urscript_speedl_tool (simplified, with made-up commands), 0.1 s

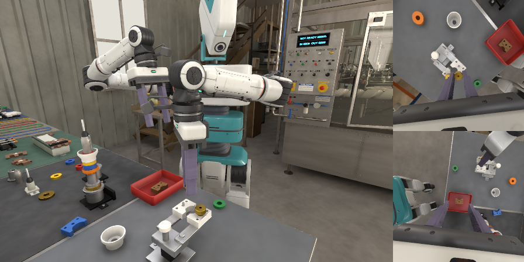R -124 155 652, 17 98 -14, -63 0 -78, 61. L -19 268 445, 0 100 0, -24 0 97, 25. Base. Camera 405, 0 28 96, 100 1 0

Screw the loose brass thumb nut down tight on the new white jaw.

right: speedl(in_tool([-0.005, -0.006, -0.003, 0.00, 0.00, 0.00]), a=5)
right: rq_move(133)
left: speedl(in_tool([0.039, 0.014, 0.083, 0.00, 0.00, -0.03]), a=5)
left: rq_move(254)
set_base([0.000, 0.000, 0.00])
